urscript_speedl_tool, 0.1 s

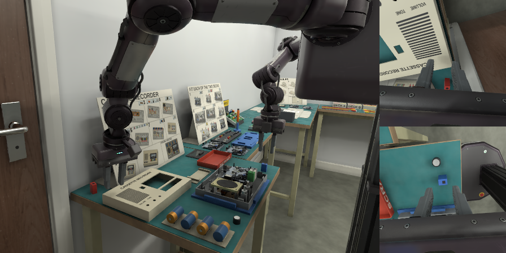R 308 310 934, 0 100 0, 86 0 -51, 34. L -203 328 653, -12 98 15, -77 0 -64, 30. Base. Camera 1183, 1 24 97, 100 -3 0

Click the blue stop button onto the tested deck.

speedl(in_tool([0.000, -0.003, 0.001, 0.00, 0.00, 0.00]), a=5) # right
rq_move(177) # right
speedl(in_tool([-0.195, 0.093, 0.043, 0.00, 0.00, 0.00]), a=5) # left
rq_move(185) # left
set_base([0.000, 0.000, 0.00])
